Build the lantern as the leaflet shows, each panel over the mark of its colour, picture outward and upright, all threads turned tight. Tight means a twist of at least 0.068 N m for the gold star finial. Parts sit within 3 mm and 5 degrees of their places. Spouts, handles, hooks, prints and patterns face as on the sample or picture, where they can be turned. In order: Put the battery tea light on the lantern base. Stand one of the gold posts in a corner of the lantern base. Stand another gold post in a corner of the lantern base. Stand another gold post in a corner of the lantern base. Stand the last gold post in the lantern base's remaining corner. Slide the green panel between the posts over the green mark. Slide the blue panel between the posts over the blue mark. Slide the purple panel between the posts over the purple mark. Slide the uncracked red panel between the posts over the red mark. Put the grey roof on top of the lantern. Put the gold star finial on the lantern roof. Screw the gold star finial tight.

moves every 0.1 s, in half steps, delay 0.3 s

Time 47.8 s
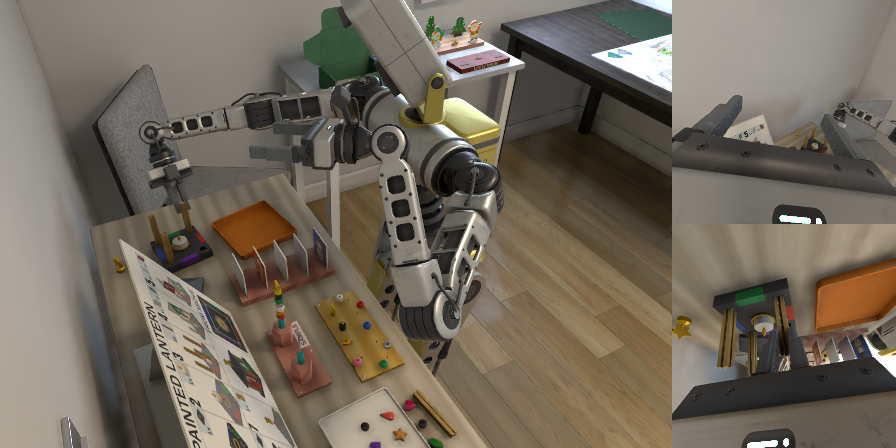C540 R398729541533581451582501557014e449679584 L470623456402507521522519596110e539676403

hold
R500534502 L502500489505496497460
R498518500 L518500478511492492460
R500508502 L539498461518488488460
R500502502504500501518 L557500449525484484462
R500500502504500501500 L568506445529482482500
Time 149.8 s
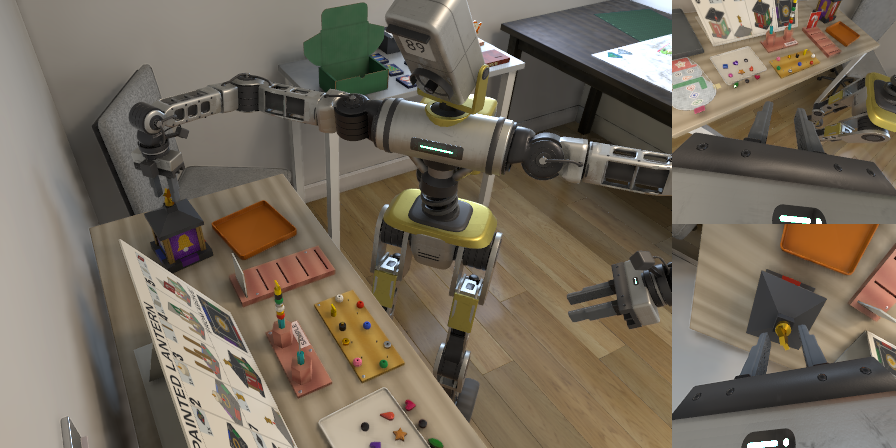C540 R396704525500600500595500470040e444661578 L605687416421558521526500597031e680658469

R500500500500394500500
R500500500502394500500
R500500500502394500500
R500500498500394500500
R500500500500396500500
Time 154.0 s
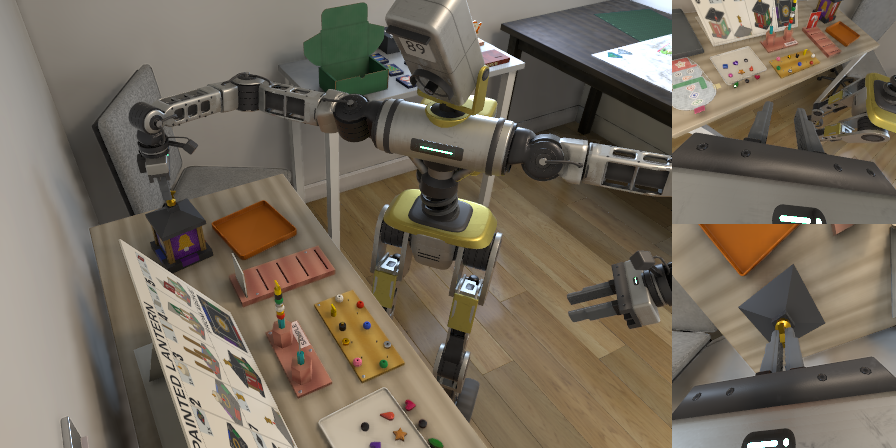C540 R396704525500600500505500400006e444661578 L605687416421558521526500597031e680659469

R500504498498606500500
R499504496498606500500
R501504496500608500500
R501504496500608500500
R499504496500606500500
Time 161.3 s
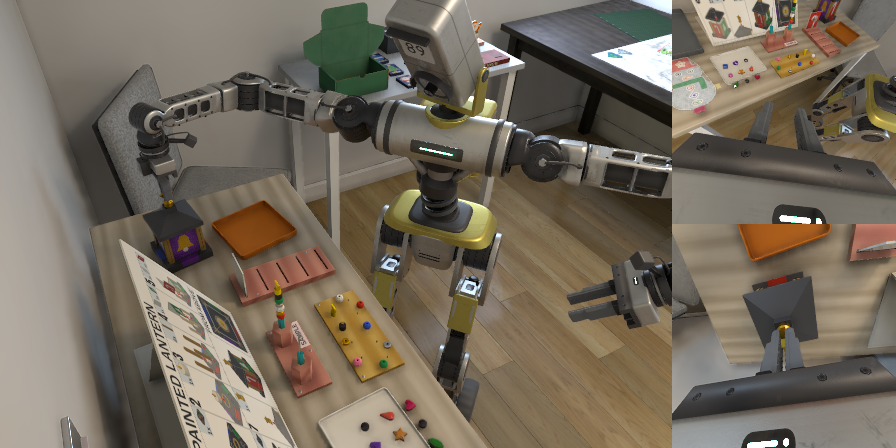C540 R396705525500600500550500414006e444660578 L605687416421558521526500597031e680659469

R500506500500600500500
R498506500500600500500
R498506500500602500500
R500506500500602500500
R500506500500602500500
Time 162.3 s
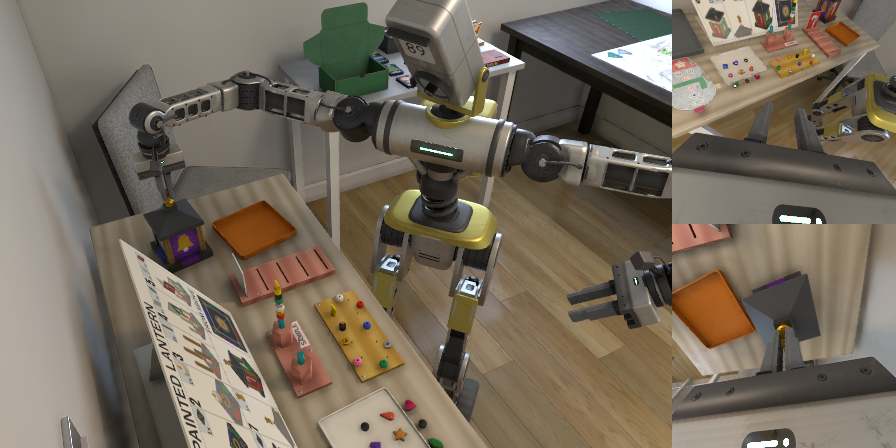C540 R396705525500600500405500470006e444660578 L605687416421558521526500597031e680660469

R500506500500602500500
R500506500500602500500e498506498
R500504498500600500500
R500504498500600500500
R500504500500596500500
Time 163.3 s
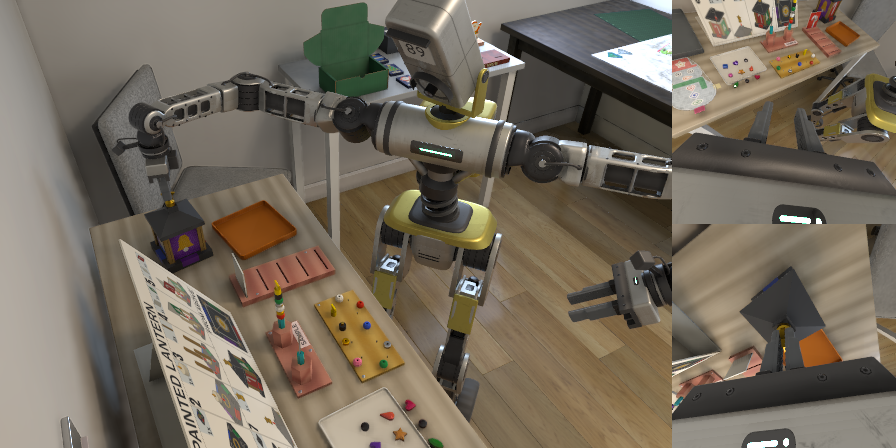C540 R396705525500600500486500599006e444660578 L605687416421558521526500597031e680660469

R500504500500536500500
R500504500500570500500
R500504498500582500500
R500504498500588500500
R500506500500590500500
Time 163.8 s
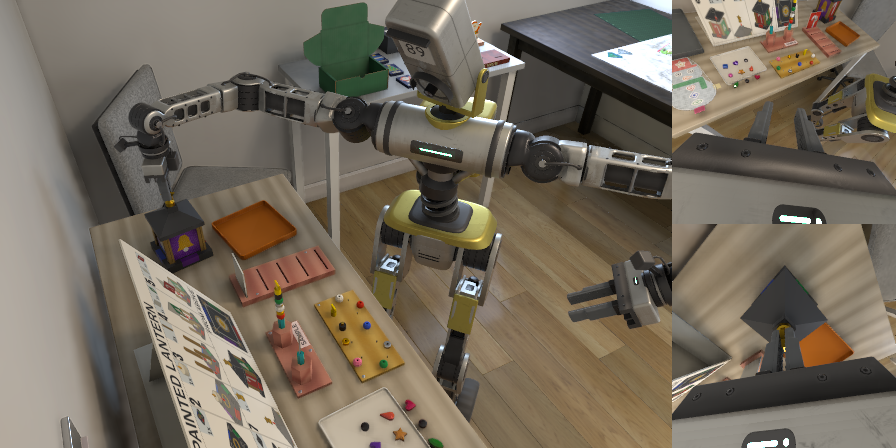C540 R396705525500600500508500600006e444660578 L605687416421558521526500597031e680660469

R498504500500586500500
R498504500500566500500
R498504498500544500500
R500504500500526500500
hold
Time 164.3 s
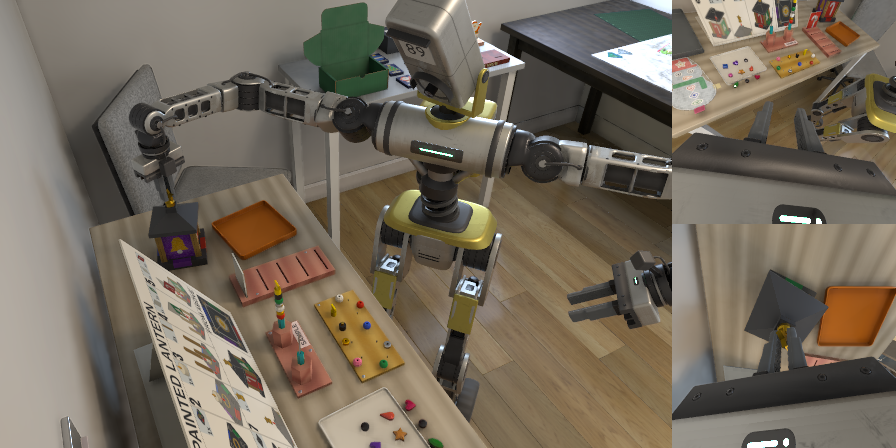C540 R396705525500600500573500569011e444660577 L605687416421558521526500597031e680660469

hold
R498504498498498500500
R498504498498492500500
R498504500500494500500
R498504500500500500534
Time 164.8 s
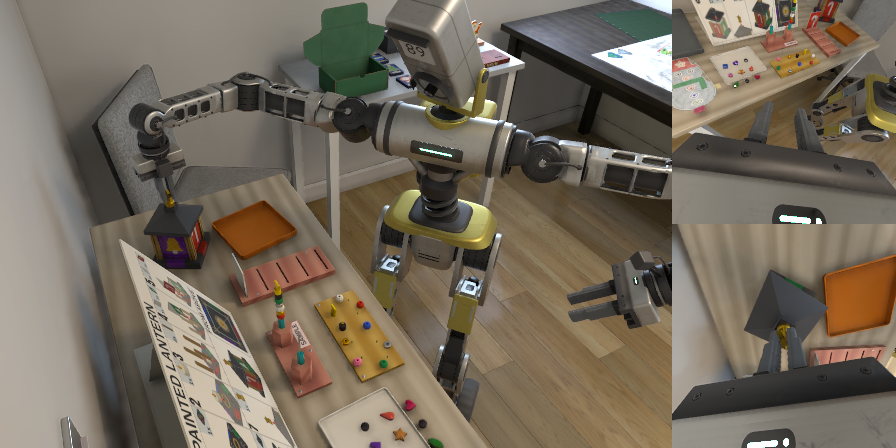C540 R396705525500600501580499559010e444660577 L605687416421558521526500597031e680660469

hold
R498500500
R500488500
R502480500
R504466499
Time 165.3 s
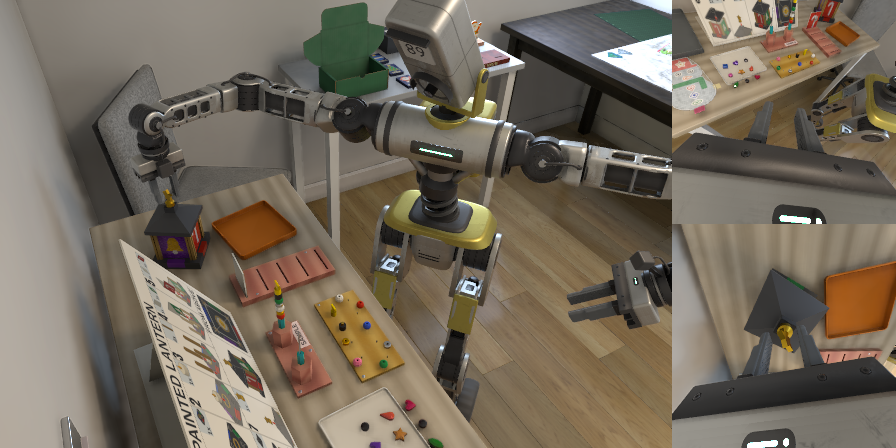C540 R396705525501600500578499563044e444660577 L605687416421558521526500597031e680660469

R511452496
R534448489
R559454481
R577472478
R581490477
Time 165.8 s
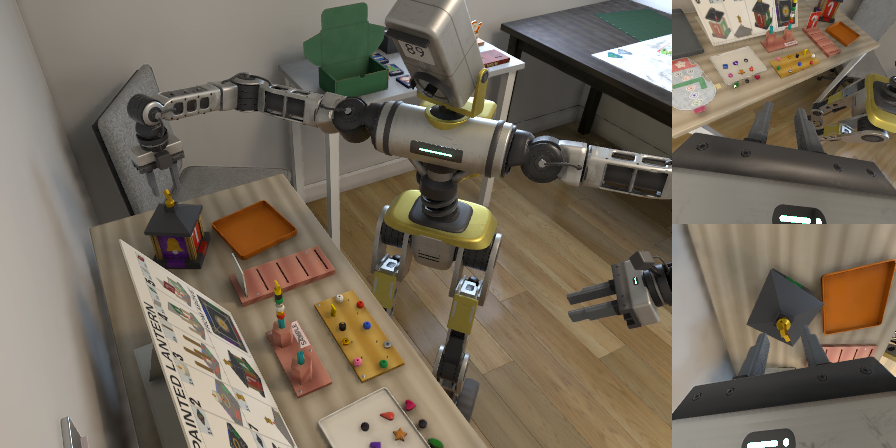C540 R398696524500600500578500562044e443661577 L605687416421558521526500597031e680660469

R562504483
R538508488
R517506494
hold
R500502500
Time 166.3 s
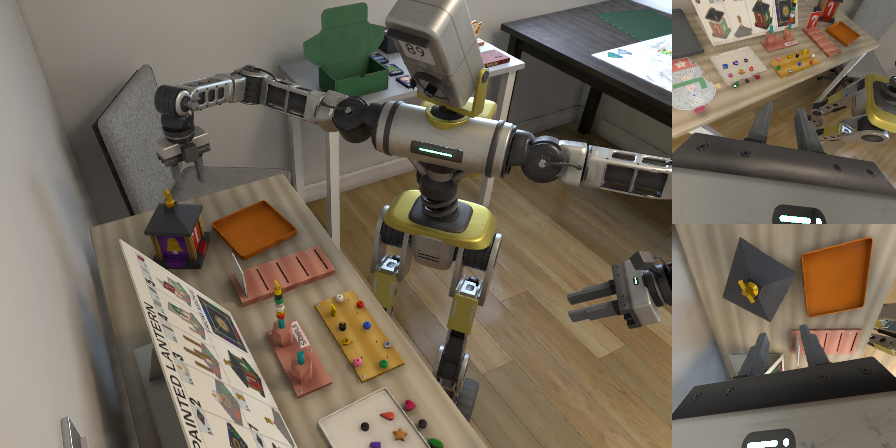C540 R416692518500600500578500562044e446657581 L605687416421558521526500597031e680660469

hold
hold
hold
hold
hold
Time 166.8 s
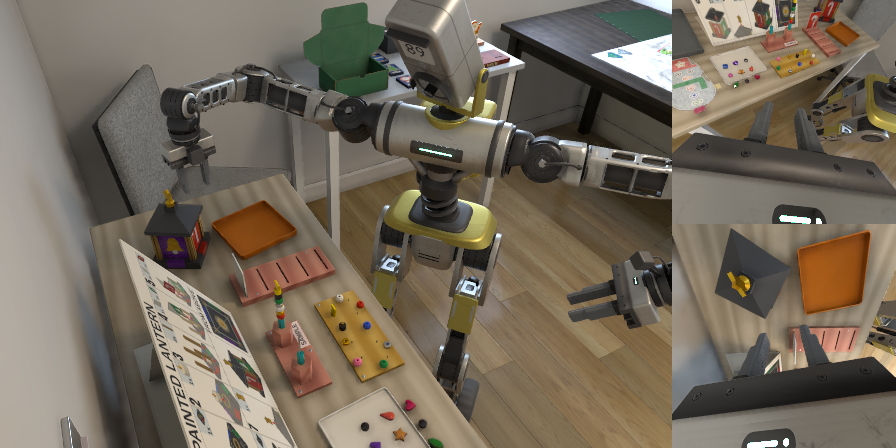C540 R418692518500600500578500562044e446657581 L605687416421558521526500597031e680660469

hold
hold
hold
hold
hold
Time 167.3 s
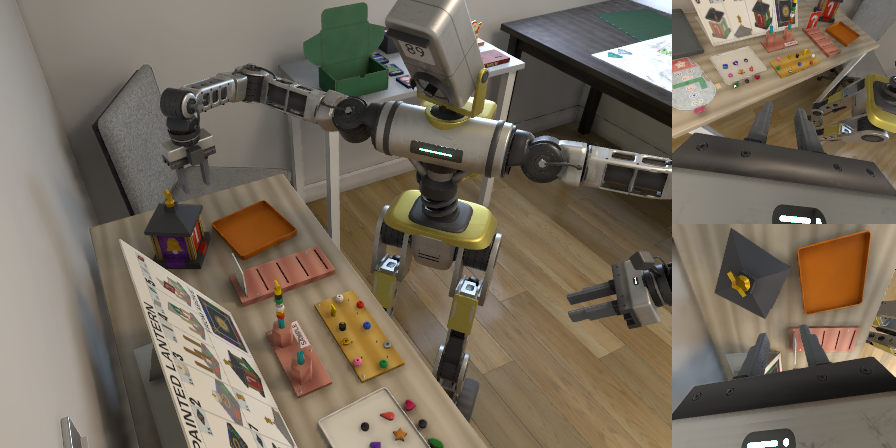C540 R418692518500600500578500562044e446657581 L605687416421558521526500597031e680660469

done
